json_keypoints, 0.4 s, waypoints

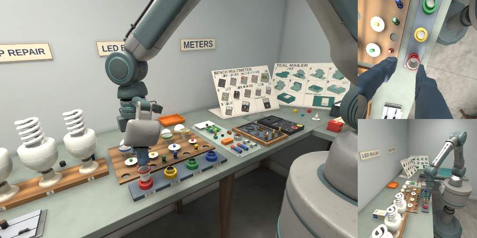R 373 406 106, -5 0 -100, -100 -1 5, 47. Base. Camera -42 502 385, 82 -43 -37, -48 -87 -6
{"arm": {"points": [379.0, 405.1, 225.5, 407.1, 405.7, 104.1, 339.9, 405.4, 107.2]}, "base": [0.0, 0.0, 0.000]}

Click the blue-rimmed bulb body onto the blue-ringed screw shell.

{"arm": {"points": [466.4, 405.4, 224.8, 505.8, 405.3, 104.0, 422.6, 404.8, 105.6]}}
